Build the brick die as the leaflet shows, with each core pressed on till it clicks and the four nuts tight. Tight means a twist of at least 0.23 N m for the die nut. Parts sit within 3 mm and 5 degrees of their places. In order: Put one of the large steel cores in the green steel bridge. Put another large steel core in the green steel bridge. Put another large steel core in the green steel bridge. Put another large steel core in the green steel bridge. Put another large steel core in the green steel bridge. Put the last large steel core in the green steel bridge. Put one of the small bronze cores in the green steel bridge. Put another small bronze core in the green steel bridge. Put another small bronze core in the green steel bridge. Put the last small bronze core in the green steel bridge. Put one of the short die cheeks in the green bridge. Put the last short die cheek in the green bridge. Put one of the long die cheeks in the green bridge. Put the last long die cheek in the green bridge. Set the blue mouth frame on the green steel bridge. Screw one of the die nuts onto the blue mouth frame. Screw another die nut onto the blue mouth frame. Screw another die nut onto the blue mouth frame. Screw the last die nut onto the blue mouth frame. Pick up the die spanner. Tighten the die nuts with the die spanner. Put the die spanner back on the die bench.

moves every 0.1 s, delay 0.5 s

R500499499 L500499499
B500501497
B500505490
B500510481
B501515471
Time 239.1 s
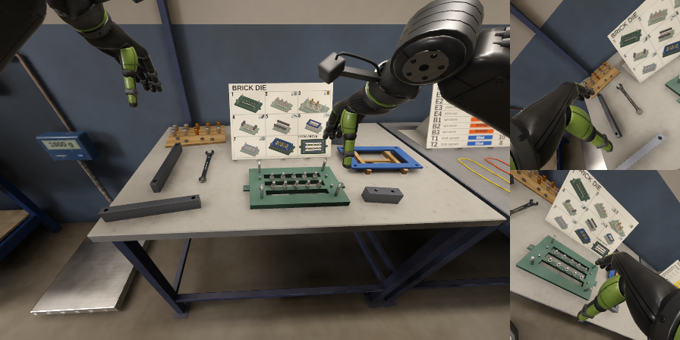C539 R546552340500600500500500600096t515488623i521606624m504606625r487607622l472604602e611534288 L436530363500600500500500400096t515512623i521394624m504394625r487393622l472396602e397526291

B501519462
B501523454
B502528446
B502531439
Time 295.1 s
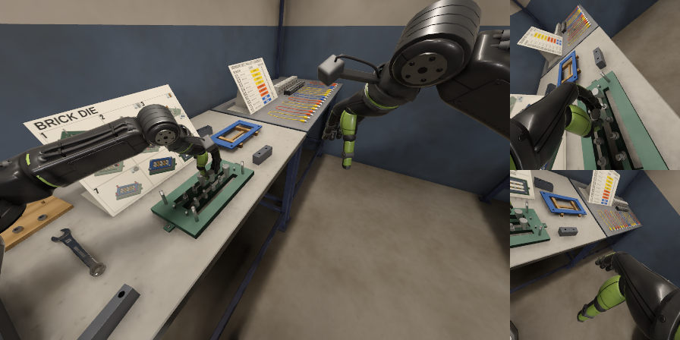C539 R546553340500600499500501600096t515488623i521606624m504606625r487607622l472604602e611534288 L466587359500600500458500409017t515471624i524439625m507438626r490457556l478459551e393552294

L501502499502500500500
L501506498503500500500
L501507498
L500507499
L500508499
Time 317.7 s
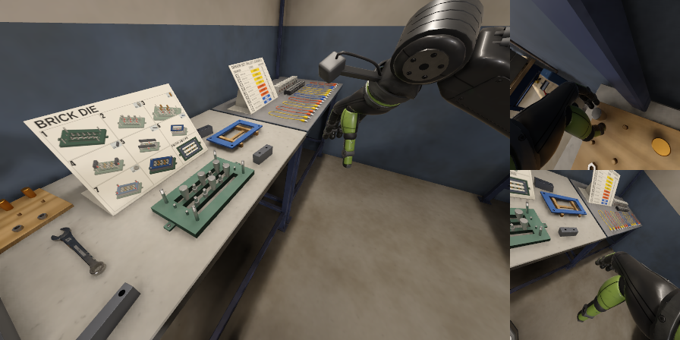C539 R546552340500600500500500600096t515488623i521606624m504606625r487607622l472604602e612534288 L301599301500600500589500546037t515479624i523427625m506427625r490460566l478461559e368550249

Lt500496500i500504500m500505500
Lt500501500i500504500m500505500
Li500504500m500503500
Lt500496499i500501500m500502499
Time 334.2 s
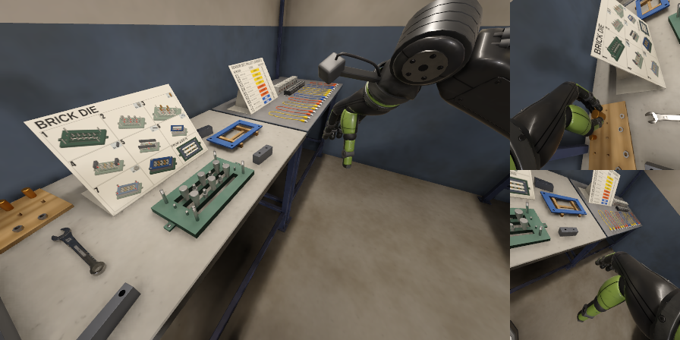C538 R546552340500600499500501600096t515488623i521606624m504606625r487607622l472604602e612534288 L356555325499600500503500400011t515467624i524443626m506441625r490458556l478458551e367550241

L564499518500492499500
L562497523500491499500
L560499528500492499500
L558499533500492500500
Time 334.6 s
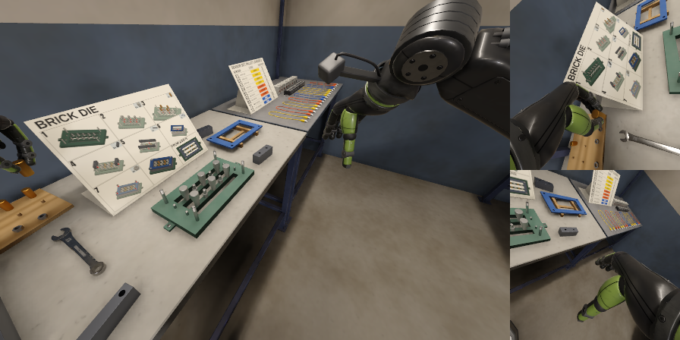C539 R546552340500600500500500600096t515488623i521606624m504606625r487607622l472604602e611534288 L384555329499600500515500401011t515467624i524443626m506440625r490458556l478458551e368548244

L556499536500492500500e533467548
L555498536500492499500e539470546
L555497535501492499500e544476545
L555499535501492500500e549481544
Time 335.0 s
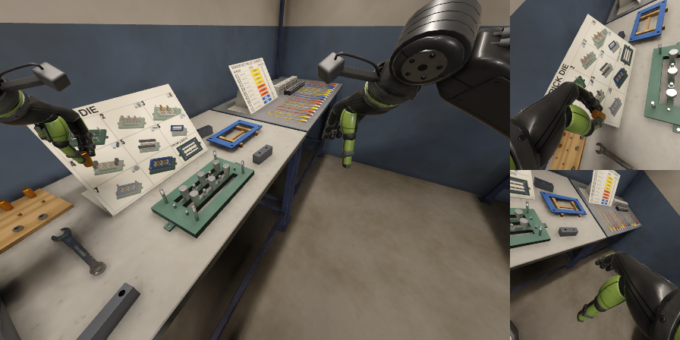C539 R546552340500600500500500600096t515488623i521606624m504606625r487607622l472604602e611534288 L411555339499600500527500404011t515467624i524443626m506440625r490458556l478458551e373535259

L553503534501492500500e552487541
L553510534500492500500e555494539
L543526528501492500500e545505533
L529545519501492500500e530515525
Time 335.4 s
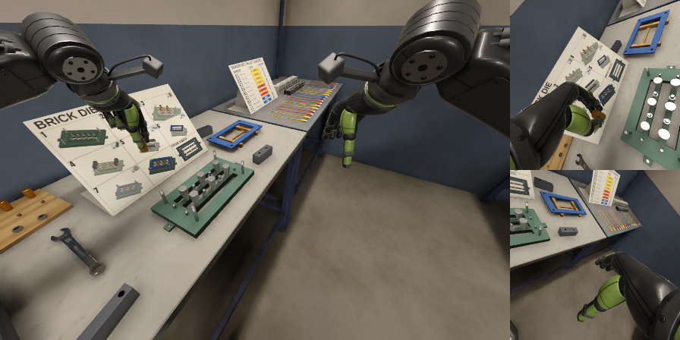C539 R546552340500600499500501600096t515488623i521606624m504606625r487607622l472604602e611534288 L435555355500600499539499408011t515467624i524443626m506440625r490458556l478458551e390522280

L514553510501493500500
L503550503501494500500
L499540499501496500500
L499527498
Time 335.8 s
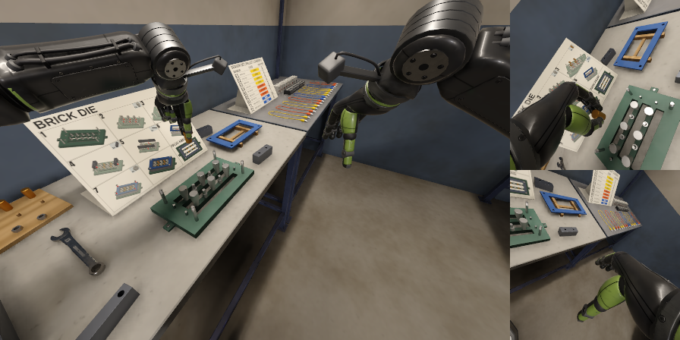C539 R546552340500600500500500600096t515488623i521606624m504606625r487607622l472604602e611534288 L457561369499600499550499413011t515467624i524443626m506440625r490458556l478458551e412519297

L499514498
hold
hold
hold
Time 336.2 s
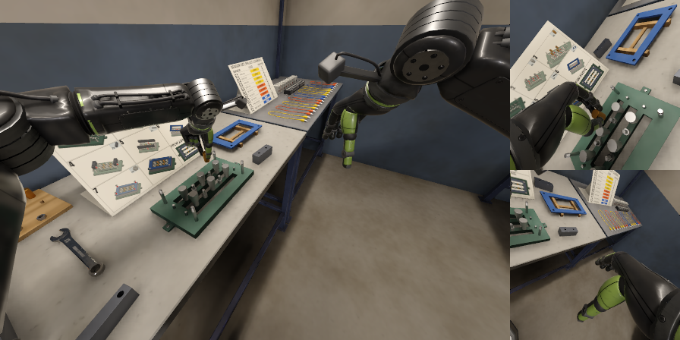C539 R546552340500600499500501600096t515488623i521606624m504606625r487607622l472604602e611534288 L461583372499600499557500418011t515467624i524443626m506440625r490458556l478458551e416528303

Lt502481494r500499500
hold
L498499499
hold
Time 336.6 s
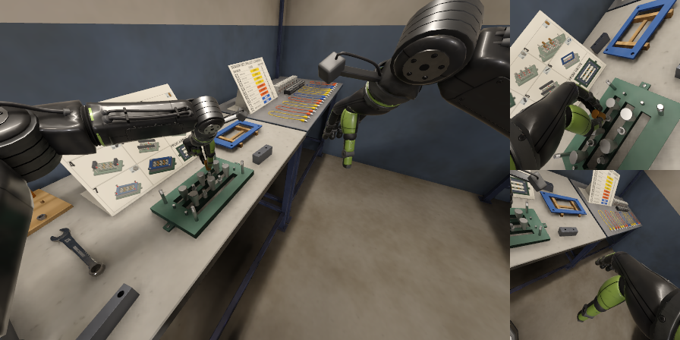C539 R546552340500600500500500600096t515488623i521606624m504606625r487607622l472604602e611534288 L461587372499600500558500418011t515467624i524443626m506440625r490458556l478458551e415530304

hold
L499502499500500497500
L499505499501500495500
L499507499e497501499
L499507499e501501501
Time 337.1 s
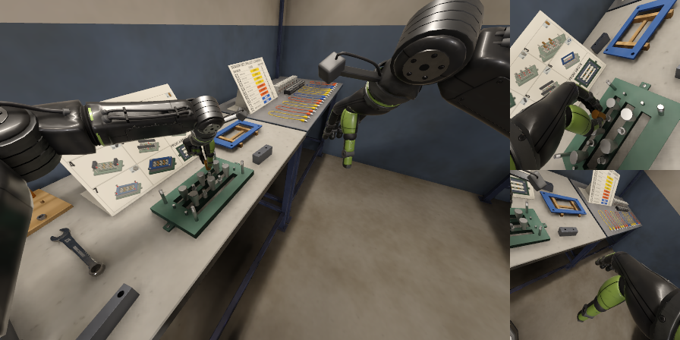C539 R546552340500600499500501600096t515488623i521606624m504606625r487607622l472604602e611534288 L461587372499600500558500418011t515468624i524443626m506441625r490458556l478458551e415530303

L500508499
L500509499
L499510499
L499509499
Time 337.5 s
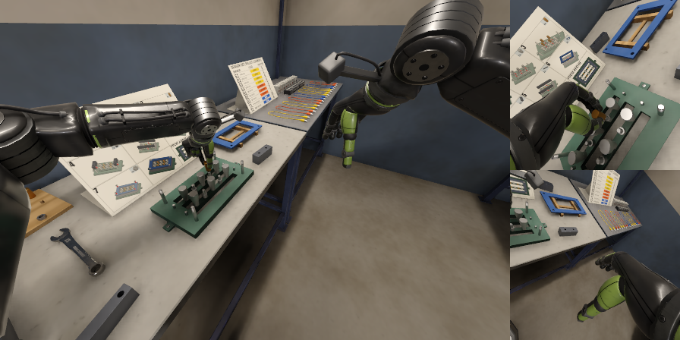C539 R546552340500600499500501600096t515488623i521606624m504606625r487607622l472604602e611534288 L461588372503600500558498418011t515468624i524443626m506441625r490458556l478458551e413531303

L500508499
L499510499
L499511499
L499510499
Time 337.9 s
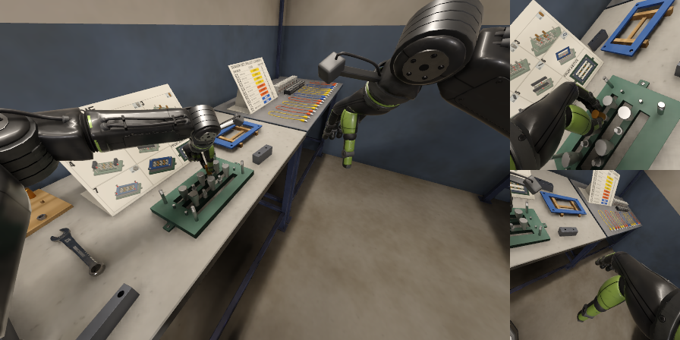C539 R546552340500600500500500600096t515488623i521606624m504606625r487607622l472604602e611534288 L461593372503600500558498418011t515468624i524443626m506441625r490458556l478458551e413533304

L499505499
L499501498
L499499498
L499497498
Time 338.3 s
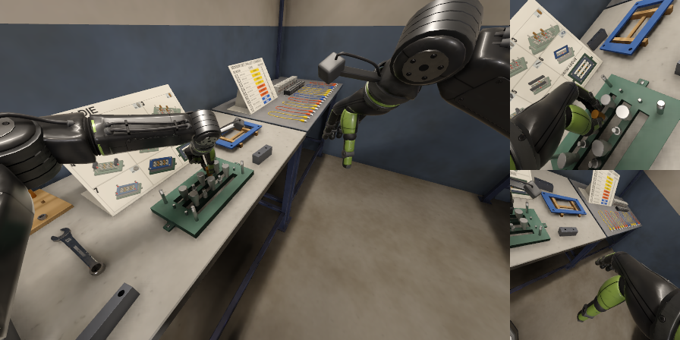C538 R546552340500600500500500600096t515488623i521606624m504606625r487607622l472604602e611534288 L461594373504600502558499418010t515468624i524444625m506441625r490458556l478458551e413534305

L499497498
hold
hold
Lt501490497i499505498m500505498
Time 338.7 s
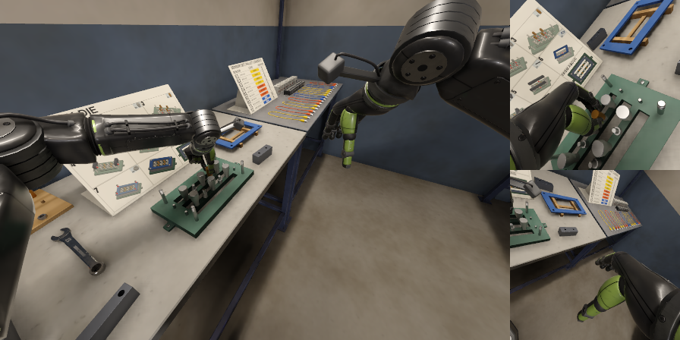C539 R546553340500600499500501600096t515488623i521606624m504606625r487607622l472604602e611534288 L461594373503600501558499418011t515468624i524444626m506441625r490458556l478458551e413533304

Lt500501500i500501500m500501500
Lt500502500i500498500m500498500
Lt500504500i500496500m500496500
L500498499t500508500i501487500m500491500r500501502l500501501
Li500487499m500491500r500503503l501503503
Lt499503500i499493500m500495500r500502506l500501504
Lt499499500i499499500r500501504l500501503
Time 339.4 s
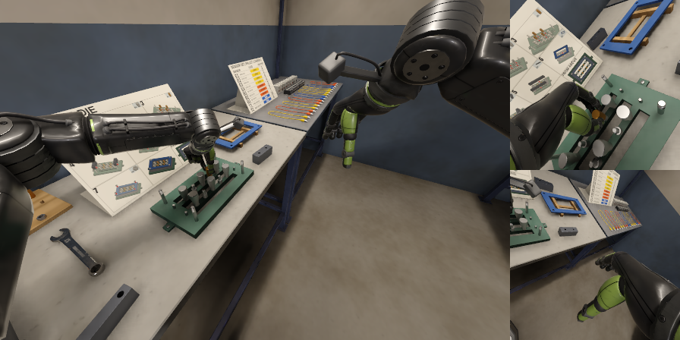C539 R546552340500600500500500600096t515488623i521606624m504606625r487607622l472604602e611534288 L461593372503600501558498418014t516470625i524442626m506440626r490458556l478458551e413533304

Lr500500503l500499504
Li500501500r500500502l501501504
Lr500500502l501501504
Lr500500502
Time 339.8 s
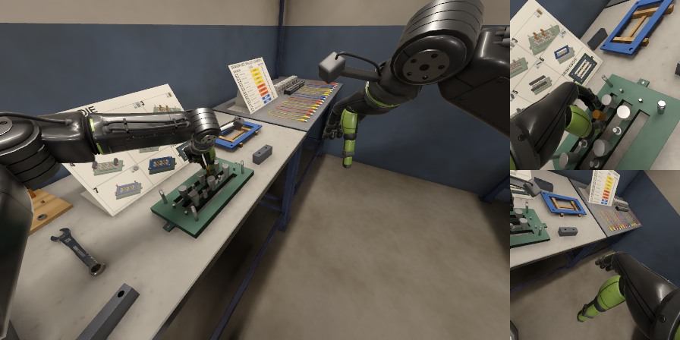C539 R546552340500600500500500600096t515488623i521606624m504606625r487607622l472604602e611534288 L461593372503600501558498418032t516477625i524429625m506431625r490460559l478460554e413533304

L499497499r500500502
L499493499r500500502
L499486499
L499478498e501489497
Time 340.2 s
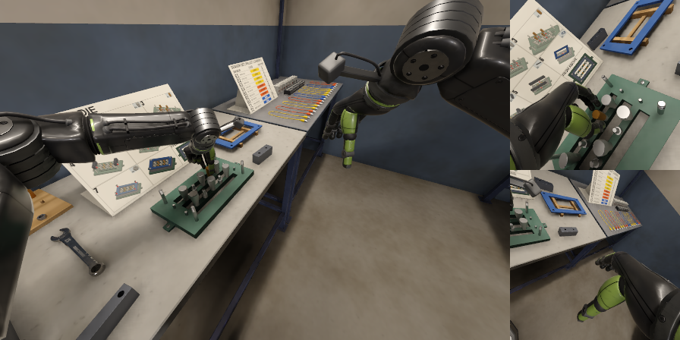C539 R546552340500600499500501600096t515488623i521606624m504606625r487607622l472604602e611534288 L461593372503600500558498418030t515475625i524431626m506431625r490460563l479461558e413533304

L492472490e492485491
L479468477500501500500e476484481
L466473464e461489471
L458486455500502500500e454497465
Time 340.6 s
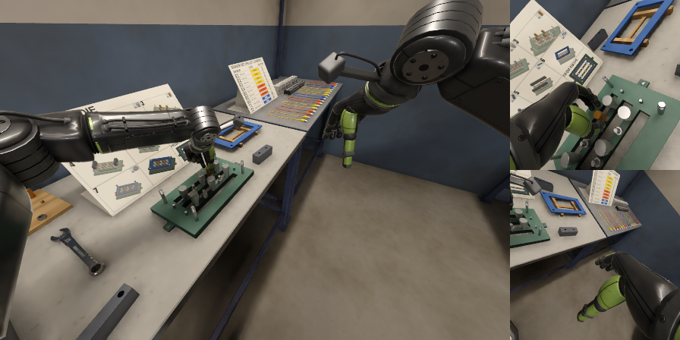C539 R546552340500600499500501600096t515488623i521606624m504606625r487607622l472604602e611534288 L461591372503600500557498418030t515475625i524431626m506431625r490460566l479461560e413532303

L454496452e451504460
L454499452499501500500e453509456
L454500451499501501500
L455500451499502501500
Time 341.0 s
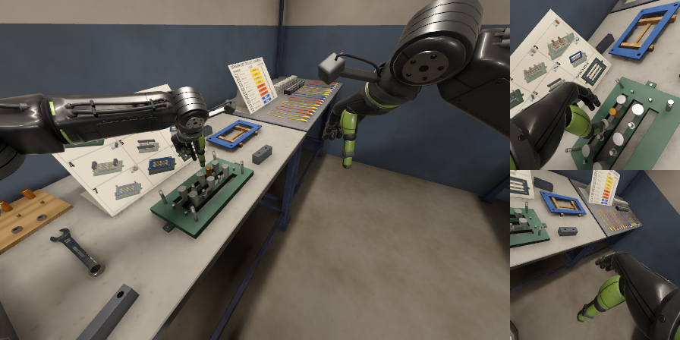C539 R546553340500600499500501600096t515488623i521606624m504606625r487607622l472604602e611534288 L452578363503600501557499418029t515475625i524431626m506431625r490460566l479461560e403526295

L455500451
L455500451499501500500
L453499453499502501500
L451500455
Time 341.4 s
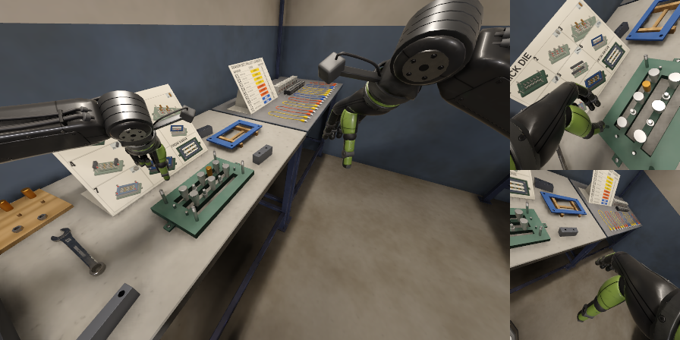C539 R546552340500600499500501600096t515488623i521606624m504606625r487607622l472604602e611534288 L433577343503600501555499416029t515475625i524431626m506431625r490460566l479461560e383530276

L447500465499501501500
L441500479499501500500
L437500496499502500500e502528469
L437500511499502501500e502515488
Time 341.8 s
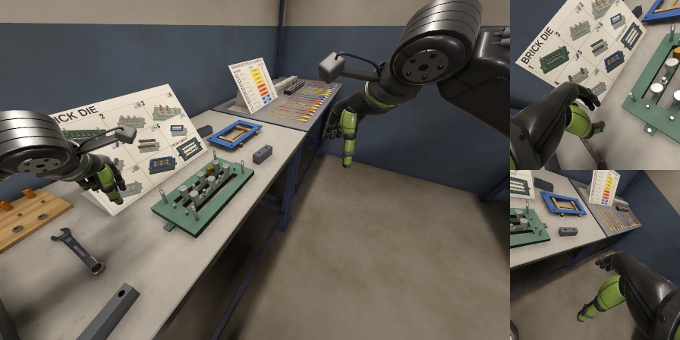C539 R546552340500600499500501600096t515488623i521606624m504606625r487607622l472604602e611534288 L413577322502600501553500415029t515475625i524431626m506431625r490460566l479461560e369544250

L438499520e500504498
L439499523500501502500e499495504
L440500523e499491510
L440499523500501501500
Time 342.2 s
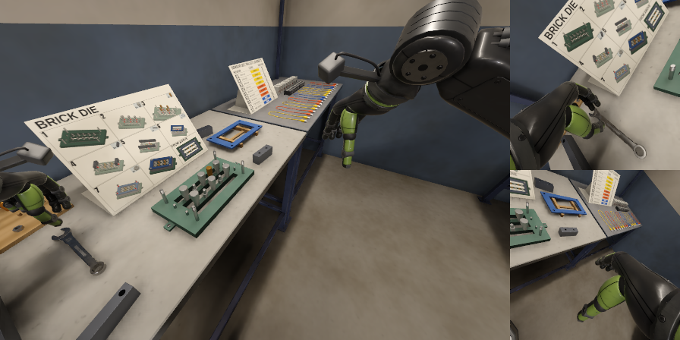C538 R546552340500600500500500600096t515488623i521606624m504606625r487607622l472604602e611534289 L388578313503600500551499414029t515475625i524431626m506431625r490460566l479461560e367561230

L439498524501501501500
L440499524501501502500
L443500523500501502500
L447503521500501502500
